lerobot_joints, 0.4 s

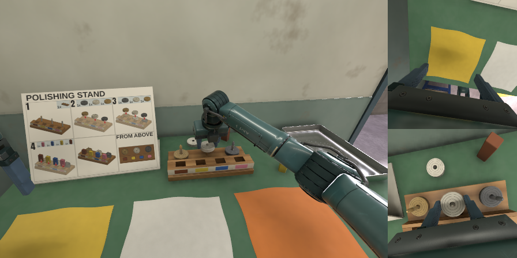R joints 71 15 -58 64 -131 88 34, 648 -113 71, 34 2 -94, 9 -100 1, 54. L joints 125 73 -106 116 -73 102 44, 368 333 209, -1 0 -100, 1 -100 0, 110. Torso joints 317. Base. Head -6 31. Camera 119 -9 468, 85 -9 -52, -10 -99 0
{"right_j1.pos": 71.1, "right_j2.pos": 15.0, "right_j3.pos": -58.5, "right_j4.pos": 63.7, "right_j5.pos": -130.7, "right_j6.pos": 87.5, "right_j7.pos": 33.7, "right_grip.pos": 49, "left_j1.pos": 125.5, "left_j2.pos": 72.8, "left_j3.pos": -106.3, "left_j4.pos": 115.8, "left_j5.pos": -72.7, "left_j6.pos": 101.7, "left_j7.pos": 43.7, "left_grip.pos": 100, "t1.pos": 317.4, "forward.pos": 0.0, "left.pos": 0.0, "turn_left.pos": 0.0, "pan.pos": -5.8, "tilt.pos": 31.5}

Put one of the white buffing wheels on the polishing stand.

{"right_j1.pos": 70.3, "right_j2.pos": 15.0, "right_j3.pos": -58.8, "right_j4.pos": 63.5, "right_j5.pos": -131.0, "right_j6.pos": 86.5, "right_j7.pos": 33.8, "right_grip.pos": 44, "left_j1.pos": 125.5, "left_j2.pos": 72.8, "left_j3.pos": -106.3, "left_j4.pos": 115.8, "left_j5.pos": -72.7, "left_j6.pos": 101.7, "left_j7.pos": 43.7, "left_grip.pos": 100, "t1.pos": 317.4, "forward.pos": -0.1, "left.pos": 0.0, "turn_left.pos": 0.0, "pan.pos": -5.7, "tilt.pos": 31.6}
